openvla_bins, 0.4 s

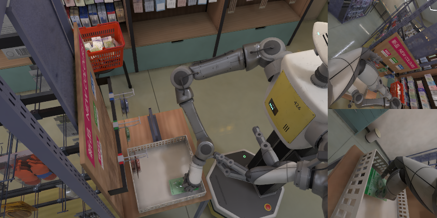R 108 372 1211, -46 52 72, -3 80 -60, 25, tips 13 19 134, 17 75 136, 7 47 74, -11 44 66. L 193 91 641, -44 -62 65, 79 -61 -4, 104, tips 9 10 133, 25 -112 135, 6 -113 135, -11 -113 131. Camera 1252, 0 -57 -82

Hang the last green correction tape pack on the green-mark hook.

121 113 112 114 140 131 27 128 129 128 128 128 127 128 128 125 128 129 124 128 128 128 128 128 128 255 128 128 128 128 128 128 128 128 128 128 128 128
